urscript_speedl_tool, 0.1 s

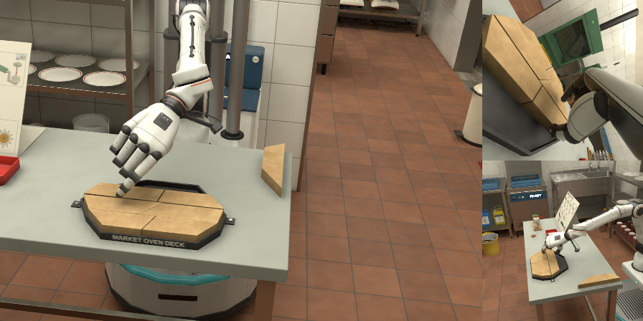R -212 675 1155, -53 83 -15, -7 -23 -97, 40, tips 21 24 177, 22 109 178, 9 62 105, -14 57 94, -30 55 85. Base. Camera 730, 3 46 89, 100 -7 0

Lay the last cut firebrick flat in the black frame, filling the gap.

speedl(in_tool([-0.002, -0.025, -0.151, -0.13, 0.04, -0.31]), a=5)
rq_move(186)
set_thumb([0.000, 0.000, 0.000])
set_index([0.000, 0.000, 0.000])
set_middle([0.000, 0.000, 0.000])
set_ring([0.000, 0.000, 0.000])
set_little([0.000, 0.000, 0.000])
set_base([0.000, 0.000, 0.00])
